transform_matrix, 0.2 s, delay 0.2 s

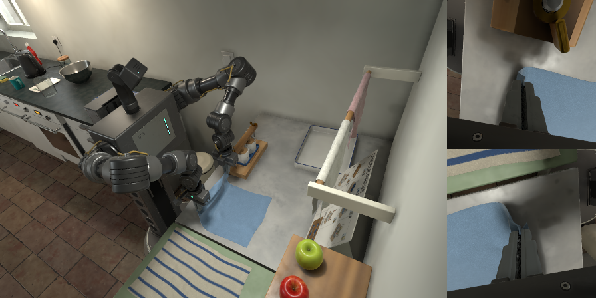R 401 -118 103, -8 0 -100, -100 0 8, 3. L 401 115 102, -8 0 -100, 100 0 -8, 3. Base. Camera 968 -583 1026, -47 59 -66, 84 52 -14
right matrix: 0.001 -0.997 -0.080 0.401 -1.000 -0.001 -0.001 -0.118 0.001 0.080 -0.997 0.103; gripper: 0.003
left matrix: -0.003 0.997 -0.077 0.401 1.000 0.003 -0.001 0.115 -0.001 -0.077 -0.997 0.102; gripper: 0.003
base: 0.000 0.000 0.000

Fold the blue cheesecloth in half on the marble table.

right matrix: 0.002 -0.996 -0.088 0.407 -1.000 -0.002 -0.003 -0.118 0.002 0.088 -0.996 0.107; gripper: 0.005
left matrix: -0.003 0.996 -0.086 0.407 1.000 0.002 -0.003 0.115 -0.003 -0.086 -0.996 0.106; gripper: 0.006
